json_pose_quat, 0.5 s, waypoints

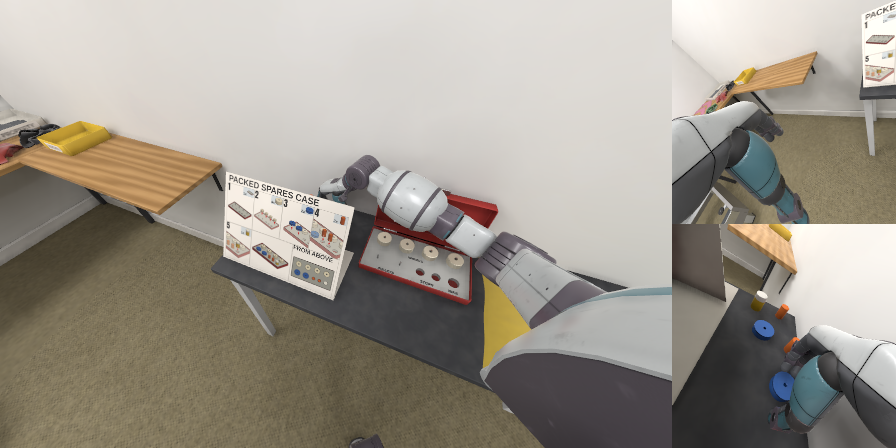R 777 -263 846, 2 -3 -100, 89 46 1, 64, tips 21 16 153, 29 100 154, 6 100 155. L 422 551 1114, 0 0 -100, -100 0 0, 119, tips 21 13 152, 30 -130 154, 6 -130 154. Base. Head -22 48. Camera 164 -29 1485, 62 -25 -74, -38 -93 0
{"right": {"position": [0.777, -0.263, 0.846], "rotation": [0.018, 0.518, 0.855, -0.008], "gripper": 0.064, "thumb": [0.021, 0.016, 0.153], "index": [0.029, 0.100, 0.154], "middle": [0.006, 0.100, 0.155]}, "left": {"position": [0.422, 0.551, 1.114], "rotation": [0.000, -0.707, 0.707, -0.001], "gripper": 0.119, "thumb": [0.021, 0.013, 0.152], "index": [0.030, -0.130, 0.154], "middle": [0.006, -0.130, 0.154]}, "base": [0.000, 0.000, 0.000], "head": [-0.385, 0.838]}

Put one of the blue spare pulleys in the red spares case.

{"right": {"position": [0.797, -0.259, 0.842], "rotation": [0.033, 0.550, 0.835, -0.012], "thumb": [0.021, 0.015, 0.153], "index": [0.029, 0.099, 0.154]}, "left": {"position": [0.421, 0.550, 1.114], "rotation": [0.000, -0.707, 0.707, -0.002]}, "head": [-0.384, 0.837]}
